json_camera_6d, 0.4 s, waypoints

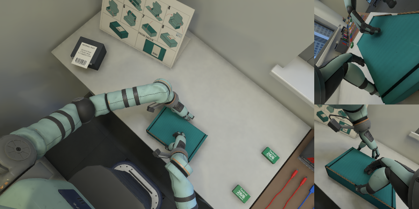R 57 149 972, -35 12 93, 60 -73 32, 44, tips 13 11 105, 17 68 106, 3 68 105. L 102 36 1044, 10 13 99, -83 -54 16, 80, tips 13 7 104, 18 -86 105, 4 -86 105. Base. Camera 1058, 1 -29 -96
{"right": {"position": [0.057, 0.149, 0.972], "rotation": [-0.718, -0.669, -0.191, 0.599, -0.734, 0.320], "gripper": 0.044, "thumb": [0.013, 0.011, 0.105], "index": [0.017, 0.068, 0.106], "middle": [0.003, 0.068, 0.105]}, "left": {"position": [0.102, 0.036, 1.044], "rotation": [-0.555, 0.830, -0.053, -0.825, -0.542, 0.159], "gripper": 0.080, "thumb": [0.013, 0.007, 0.104], "index": [0.018, -0.086, 0.105], "middle": [0.004, -0.086, 0.105]}, "base": [0.000, 0.000, 0.000]}

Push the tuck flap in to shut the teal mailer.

{"right": {"position": [0.069, 0.145, 0.955], "rotation": [-0.782, -0.598, -0.178, 0.531, -0.787, 0.313], "gripper": 0.030, "thumb": [0.013, 0.015, 0.105], "index": [0.017, 0.063, 0.106], "middle": [0.003, 0.063, 0.105]}, "left": {"position": [0.091, 0.016, 1.023], "rotation": [-0.497, 0.867, -0.034, -0.857, -0.484, 0.175], "gripper": 0.055, "thumb": [0.013, -0.007, 0.105], "index": [0.018, -0.076, 0.105], "middle": [0.004, -0.072, 0.105]}, "base": [0.000, 0.000, 0.000]}
